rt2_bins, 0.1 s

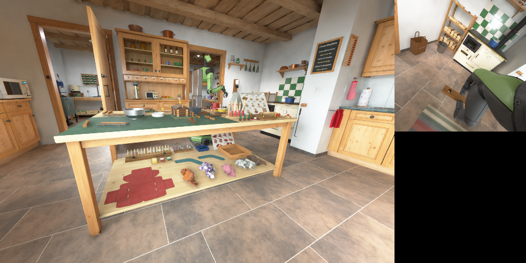R 445 -108 936, -4 1 -100, 100 5 -4, 5, tips 17 32 107, 18 59 108, 6 45 63, -10 43 56. Base. Camera -1109 -2401 988, 37 89 -27, 92 -38 2

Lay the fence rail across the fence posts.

0 128 128 128 128 128 128 255 128 128 128 128 128 128 128 128 128 128 128 128 104 128 129
